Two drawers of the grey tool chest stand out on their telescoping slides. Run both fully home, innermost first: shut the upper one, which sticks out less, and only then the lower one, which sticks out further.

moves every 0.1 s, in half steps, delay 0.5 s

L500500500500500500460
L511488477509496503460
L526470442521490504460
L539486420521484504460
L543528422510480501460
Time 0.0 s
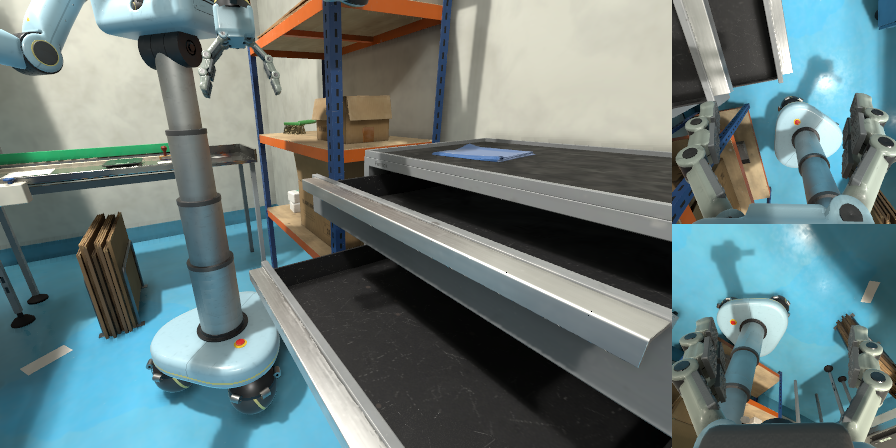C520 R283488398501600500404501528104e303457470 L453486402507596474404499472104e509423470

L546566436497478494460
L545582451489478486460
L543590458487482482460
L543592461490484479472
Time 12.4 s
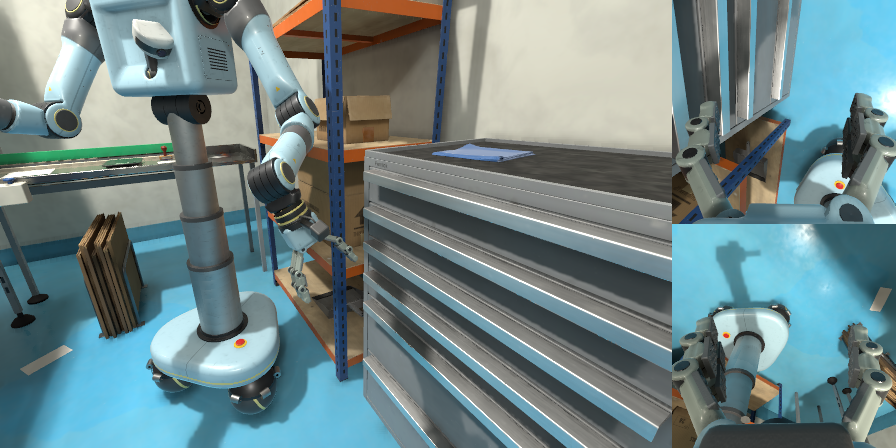C520 R283528397501600500404501528104e303497470 L490575383542591502422537450104e471499459

done
